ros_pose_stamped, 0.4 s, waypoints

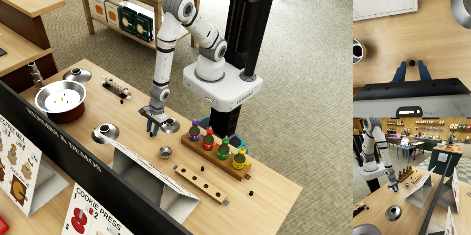R 495 53 27, 27 3 -96, 13 -99 0, 31. Camera 1032 822 1086, -47 -52 -72, -76 66 2
pose: {position: {x: 0.4946, y: 0.0532, z: 0.0268}, orientation: {x: -0.988, y: -0.064, z: -0.138, w: 0.007}}
gripper: {position: 0.0305}

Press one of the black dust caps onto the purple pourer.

pose: {position: {x: 0.4947, y: 0.0529, z: 0.0207}, orientation: {x: -0.988, y: -0.064, z: -0.139, w: 0.006}}
gripper: {position: 0.0000}
